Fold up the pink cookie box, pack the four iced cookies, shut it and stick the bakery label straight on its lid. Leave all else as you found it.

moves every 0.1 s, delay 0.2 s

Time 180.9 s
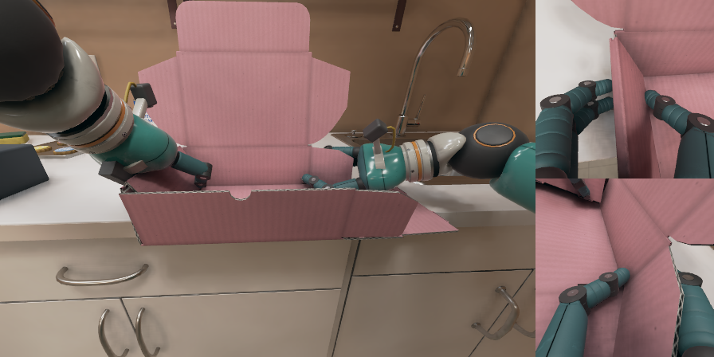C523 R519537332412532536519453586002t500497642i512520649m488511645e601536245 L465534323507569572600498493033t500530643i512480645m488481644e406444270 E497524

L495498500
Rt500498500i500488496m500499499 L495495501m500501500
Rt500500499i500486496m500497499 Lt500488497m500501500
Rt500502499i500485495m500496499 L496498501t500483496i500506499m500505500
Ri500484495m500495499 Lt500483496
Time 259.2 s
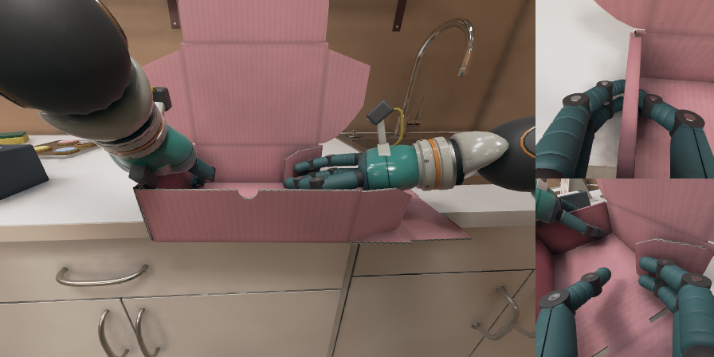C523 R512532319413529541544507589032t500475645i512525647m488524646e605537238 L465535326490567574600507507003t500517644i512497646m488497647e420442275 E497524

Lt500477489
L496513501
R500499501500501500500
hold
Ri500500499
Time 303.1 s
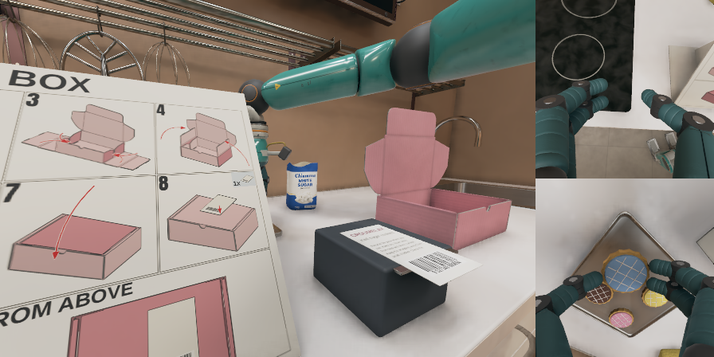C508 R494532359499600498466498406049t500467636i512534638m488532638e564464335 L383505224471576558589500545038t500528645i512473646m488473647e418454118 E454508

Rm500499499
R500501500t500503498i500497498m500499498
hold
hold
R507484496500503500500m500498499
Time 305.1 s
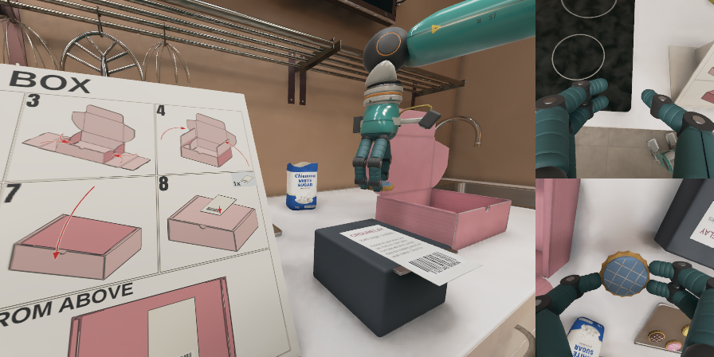C508 R558519342500600500430500428048t500467632i512533634m488531633e620452299 L383505224471576558589500545038t500528645i512473646m488473647e417454118 E454508

R543501532500514500500e503499495
R542502533500514499500
R541505533501515499500
R539511531501515499500
R529526522500510500500
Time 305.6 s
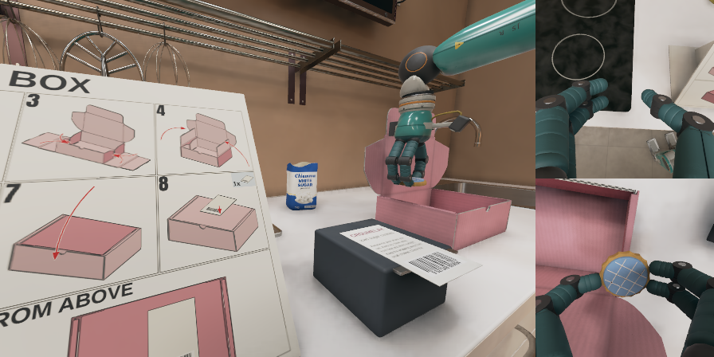C508 R582520358500600499415499447048t500467632i512533634m488531633e621451296 L383505224471576558589500545038t500528645i512473646m488473647e418454118 E454508

R517542513500504500500e495506512
R507551506e494507513
R501550502e492506514
R500535499
R500516499
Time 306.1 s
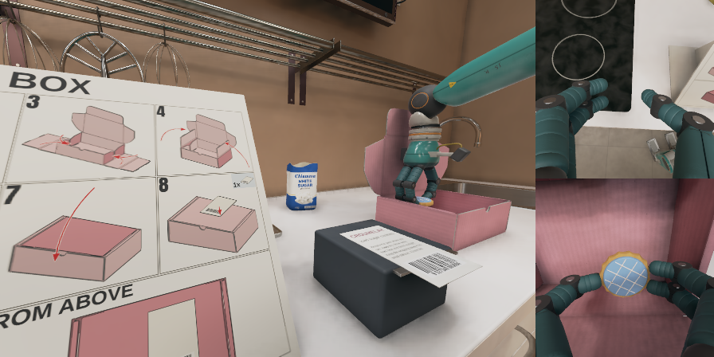C508 R593536366500600499409499458048t500467632i512533634m488531633e619453301 L383505224471576558589500545038t500528645i512473646m488473647e418454118 E454508

R500507500
R500506500t500503500m500498499
R500502500t500501500i500499500m500499500
R500498500t500499501i500501501m500501501
R500496500t500499502i500502504m500502504
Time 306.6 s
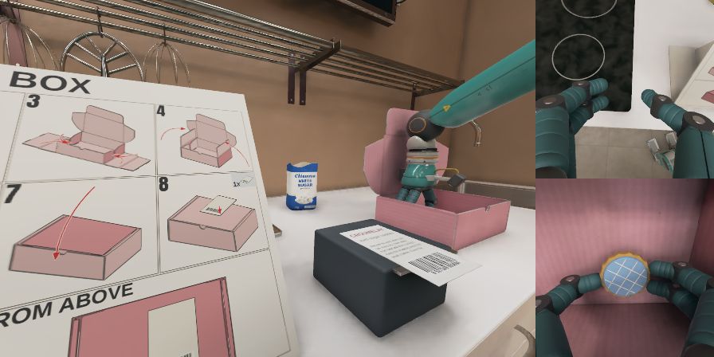C508 R593547366500600500409500458048t500467632i512533634m488531633e616454305 L383505224471576558589500545038t500528645i512473646m488473647e418454118 E454508

R500496500t500497505i500503506m500503506
R500497500t500496506i500504506m500504506
Rt500495505i500502502
Ri500501501m500503502
Rt500498501i500501500
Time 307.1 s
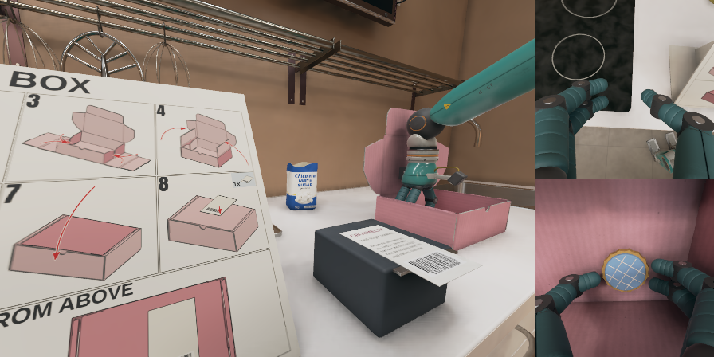C508 R593545366500600500409500458058t500462639i512538641m488536640e617454304 L383505224471576558589500545038t500528645i512473646m488473647e418454118 E454508

R500498500t500499500i500501500m500502500
R500490500
R500479500t500498502i500502502m500503502
R500464500
R497453498
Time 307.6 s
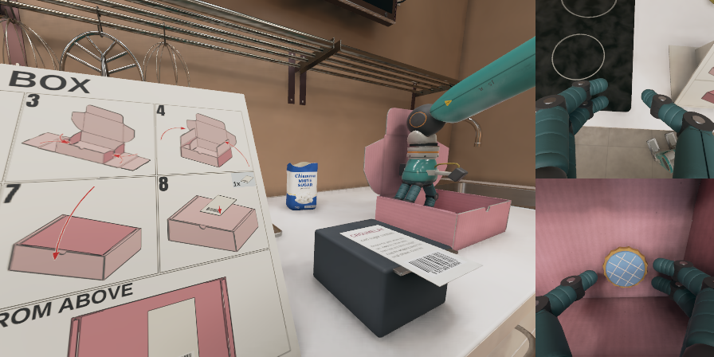C508 R593542366500600500409500458062t500460640i512539641m488539641e617454303 L383505224471576558589500545038t500528645i512473646m488473647e418454118 E454508

R489453491500499500500
R478461483500497500500e507499488
R468476475500494499500e506501491
R461490470500492499500e503500495
R457497467499492500500e501499499
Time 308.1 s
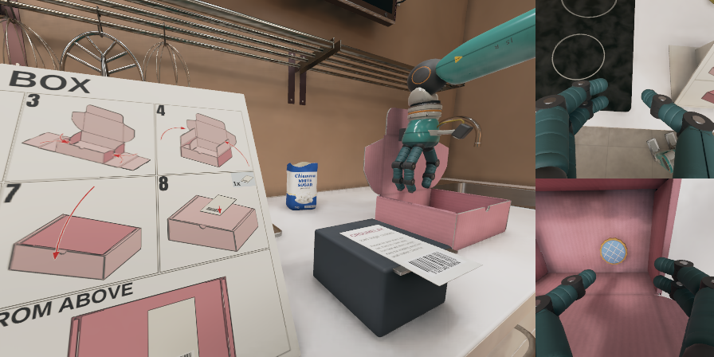C508 R585520359500600500412500453066t500458642i512541643m488541643e622451296 L383505224471576558589500545038t500528645i512473646m488473647e418454118 E454508

R456500467499493501500e498500503
R455500470500492501500e495501509
R453500475499492500500
R449500485499495501500
R447503495499498501500
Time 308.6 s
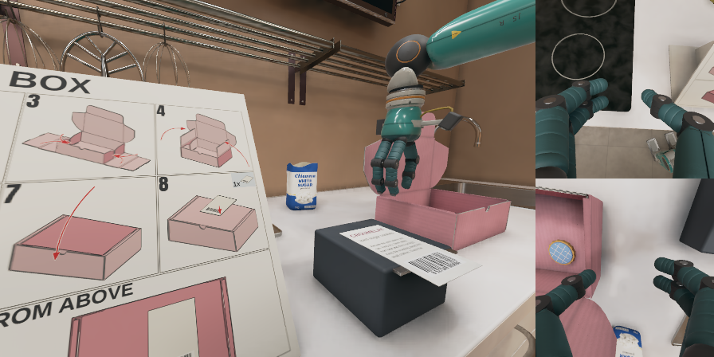C508 R561519343501600501420501441066t500458642i512541643m488541643e620452299 L383505224471576558589500545038t500528645i512473646m488473647e418454118 E454508

R446503503
R446502509
R447503511
R446503511
R447503514
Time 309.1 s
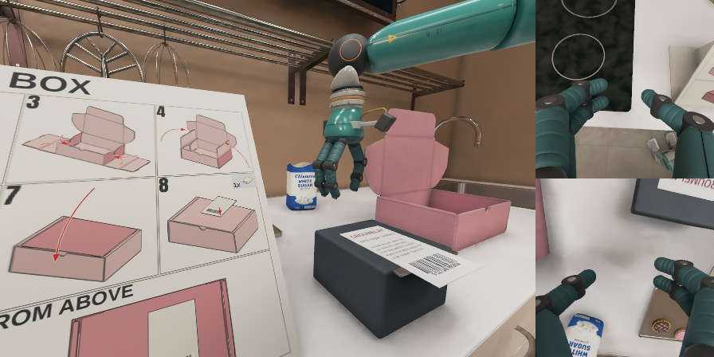C508 R532520345501600500421500439066t500458642i512541643m488541643e601455319 L383505224471576558589500545038t500528645i512473646m488473647e418454118 E454508

R449503518500499501500
R453504524500496501500e454506520
R456504530500493501500
R459504534501492500500
R460505536501491500500
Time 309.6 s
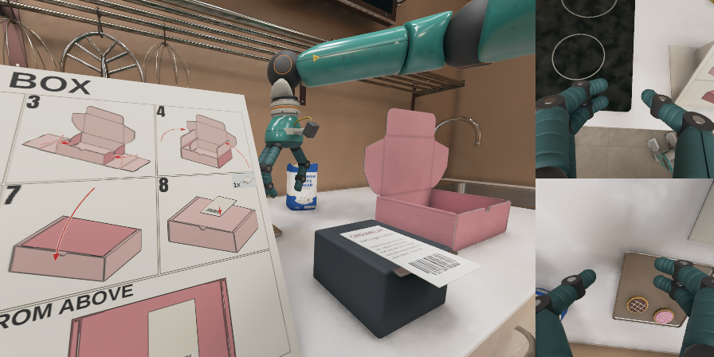C508 R506522356500600499424499435066t500458642i512541643m488541643e576459332 L383505224471576558589500545038t500528645i512473646m488473647e418454118 E454508

R461506536500491500500
R462509535500491501500
R470521528501493501500
R480532520501496500500
R491525511
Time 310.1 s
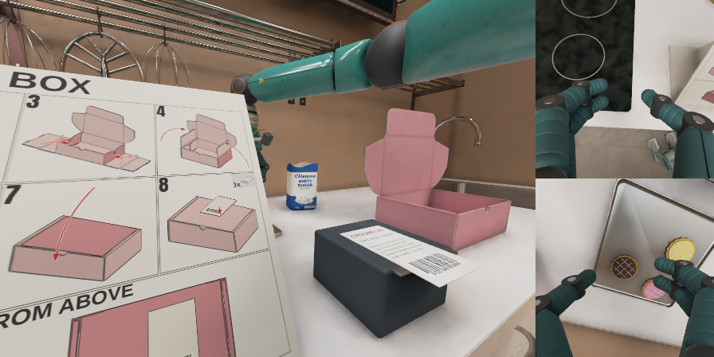C508 R486527374500600499435499424066t500458642i512541643m488541643e549467335 L383505224471576558589500545038t500528645i512473646m488473647e418454118 E454508

R497509504
hold
hold
R501516500500500501500
R501530501499500501500
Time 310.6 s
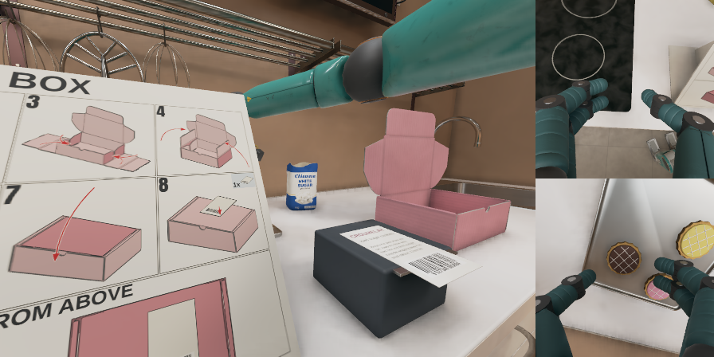C508 R483533377500600500436500423066t500458642i512541643m488541643e544470335 L383505224471576558589500545038t500528645i512473646m488473647e418454118 E454508

R501528501
R499515500
R499509499
R500509499t500502496i500498496m500497496
R501508500t500503498i500498500m500498500
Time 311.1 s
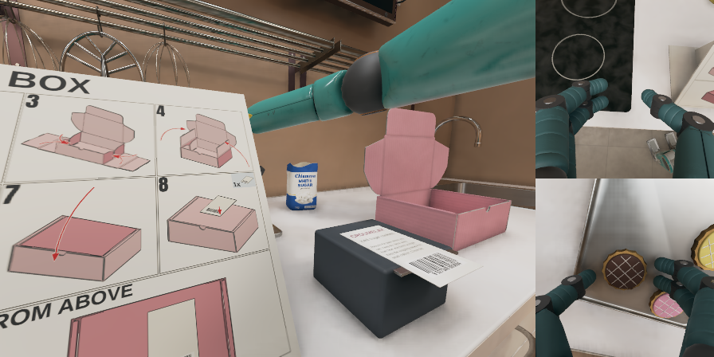C508 R483543377499600499436499423066t500458642i512541643m488541643e544475335 L383505224471576558589500545038t500528645i512473646m488473647e418454118 E454508

R501508500t500506498i500496500m500496500
R500508500t500509498i500495500m500495500
R500510500499500500500
R501511500t500506499
R502512501i500497500
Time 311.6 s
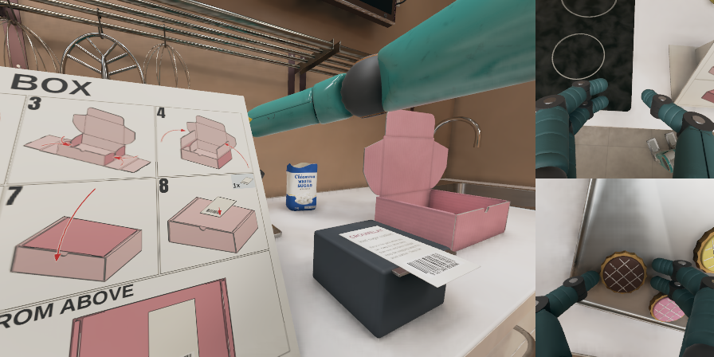C508 R483545377498600499436498423054t500466638i512537641m488536641e544476335 L383506224471576558589500545038t500528645i512473646m488473647e418454118 E454508

Rt500502500m500497500
hold
R502509501t500502499i500497499m500497499
R502506502
R502498502
R502488501
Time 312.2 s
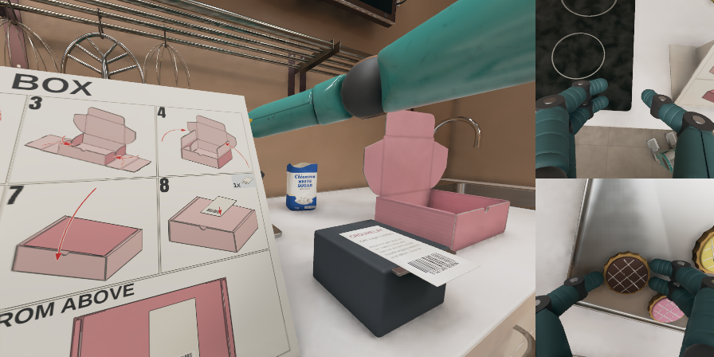C508 R483545377498600498436497423050t500468636i512535639m488535639e544477335 L383506224471576558589500545038t500528645i512473646m488473647e418454118 E454508

R501471501t500502499i500497499m500497499
R500460500
R500472499
Rt500502498i500498499
Rm500499499
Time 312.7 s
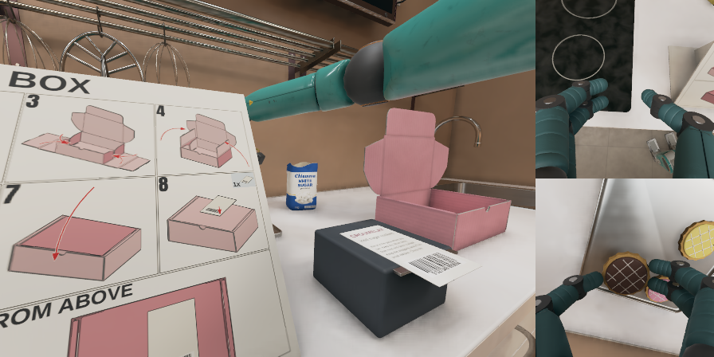C508 R483533377499600499436498423049t500468636i512534639m488533639e545471335 L384505224471576558589500545038t500528645i512473646m488473647e418454118 E454508

hold
R501497499i500498499
R507483493500501500500m500498499
R516471486500503500500
R527475476501505500500i500498499m500498499
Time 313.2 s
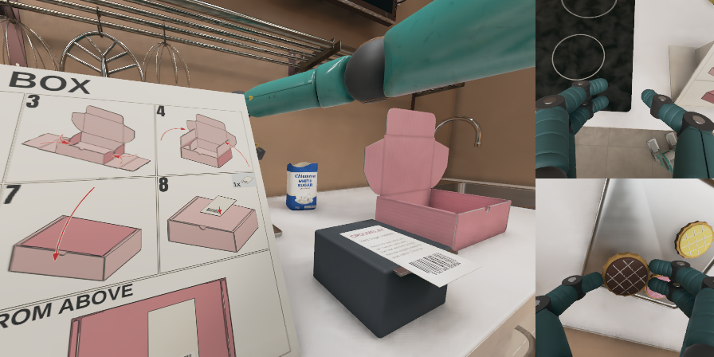C508 R484530376499600499435498424049t500468634i512534638m488534638e547469335 L383505224471576558589500545038t500528645i512473646m488473647e418454118 E454508

R535488468501507499500t500503499e549482497
R539495464500509499500i500498499
R539495464500509499500m500498499
R540496465500508499500t500503499i500498499
R541496467499507500500
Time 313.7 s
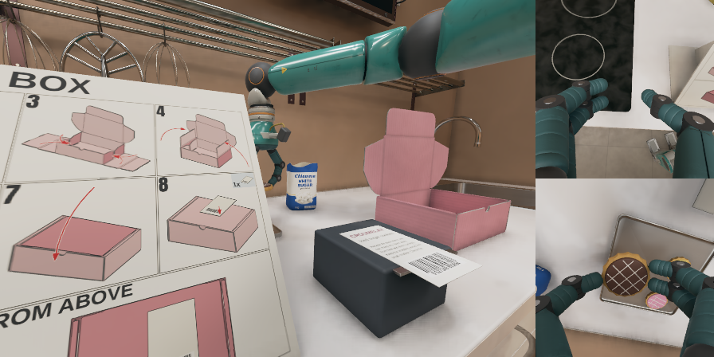C508 R502522359500600501426500433049t500468634i512534637m488533637e572460333 L383505224471576558589500545038t500528645i512473646m488473647e418454118 E454508

R545497472499505500500
R549497479499503499500m500498499
R551498485i500497499
R552498488t500503499
R553498489
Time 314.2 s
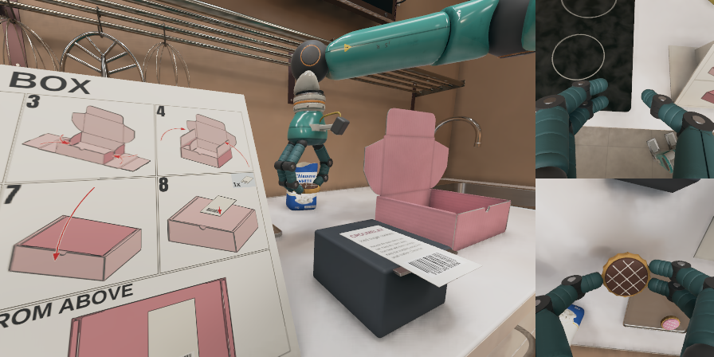C508 R527520346500600500421500439049t500468634i512534637m488533637e597455322 L383505224471576558589500545038t500528645i512473646m488473647e418454118 E454508

R553497490
R554497492e536495461
R552498497t500503499
R551499507500502499500
R550500518500505499500i500497499
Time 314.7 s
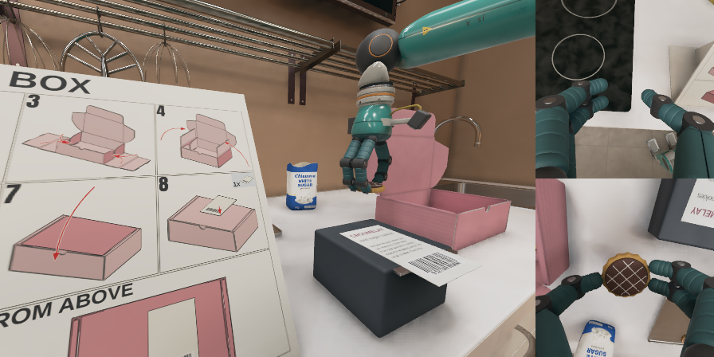C508 R555519341499600500421499439049t500468633i512534637m488533637e617452302 L383505224471576558589500545038t500528645i512473646m488473647e418454118 E454508

R547500526500506499500
R545501529500506499500e506502492
R544501530500505500500
R544501530500505500500
R544501530500506499500
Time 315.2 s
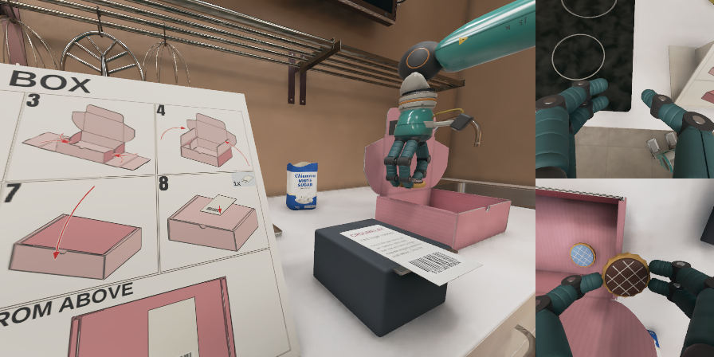C508 R580519354499600500415499447049t500468633i512534637m488533637e623451294 L383505224471576558589500545038t500528645i512473646m488473647e418454118 E454508

R543501530500506499500
R543505530500506499500t500503499e495504511
R541511528501506500500e494506513
R529526521501504500500m500497499e492504514
R517542511e492505514
